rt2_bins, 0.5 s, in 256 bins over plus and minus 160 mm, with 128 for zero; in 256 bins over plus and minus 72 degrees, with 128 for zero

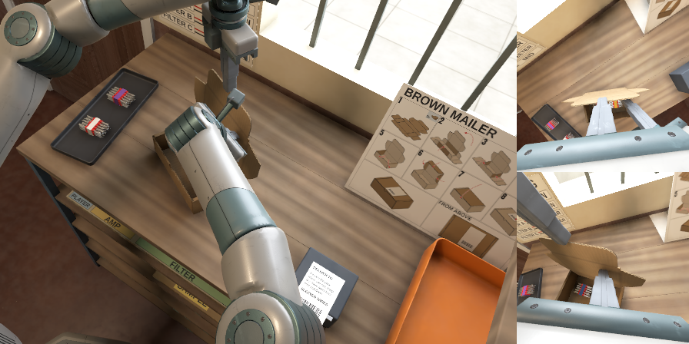R 682 168 175, 56 32 -76, 13 -95 -30, 0. L 716 234 266, 5 0 -100, -9 -100 0, 0. Base. Camera 334 -271 888, 40 39 -83, 79 -60 10

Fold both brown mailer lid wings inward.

0 128 128 128 128 128 128 255 121 129 123 128 125 128 255 128 128 128
